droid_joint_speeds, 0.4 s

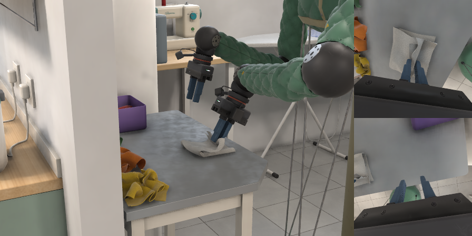R joints -9 21 -16 131 13 -99 17, 505 -203 102, 27 5 -96, 17 -99 0, 39. L joints 50 35 -104 121 13 -87 17, 507 49 32, 49 7 -87, -86 -12 -50, 11. Torso joints 892. Base. Camera 1019 1442 560, -25 -92 -30, -96 27 -2

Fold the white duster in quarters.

[0.00, 0.00, 0.00, 0.00, 0.00, 0.00, 0.00, 0.65, -0.02, 0.00, -0.01, 0.03, -0.03, -0.03, 0.02, 0.83, 0.000, 0.000, 0.000, 0.000]
